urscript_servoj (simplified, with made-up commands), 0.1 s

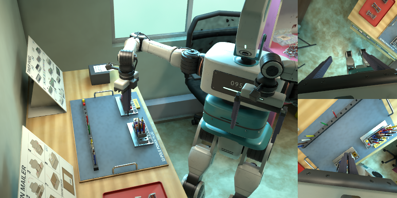R joints 93 100 -78 127 -82 103 -64, 283 -438 148, 0 -2 -100, -100 -2 0, 5. L joints 135 35 -98 106 -50 98 -109, 350 130 314, 0 0 -100, 0 -100 0, 128. Torso joints 312. Base. Camera 1253 233 1035, -71 -40 -58, -51 86 2
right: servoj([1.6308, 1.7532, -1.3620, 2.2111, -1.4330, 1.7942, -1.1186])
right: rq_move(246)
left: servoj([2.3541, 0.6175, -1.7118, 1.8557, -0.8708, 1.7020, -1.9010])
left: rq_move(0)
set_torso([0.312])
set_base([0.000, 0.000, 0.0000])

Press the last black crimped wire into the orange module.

right: servoj([1.6127, 1.7095, -1.3465, 2.3328, -1.3899, 1.7671, -0.9492])
right: rq_move(255)
set_base([0.000, 0.000, 0.0003])
